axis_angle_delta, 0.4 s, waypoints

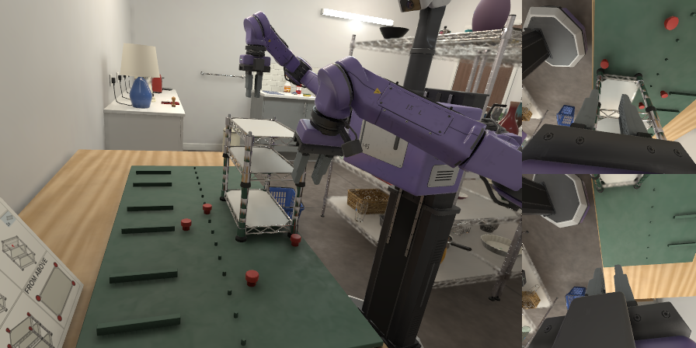R 439 -311 323, -2 0 -100, 100 0 -2, 21. L 489 178 199, 0 -34 -94, 99 -15 5, 36. Base. Camera 838 724 407, -39 -87 -32, -92 37 10

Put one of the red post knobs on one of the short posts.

right position: 0.0 0.0 0.0
left position: -1.2 -1.8 -13.9; rotation: -0.81 0.40 -0.42 12.0
base: 0.0 0.0 0.0
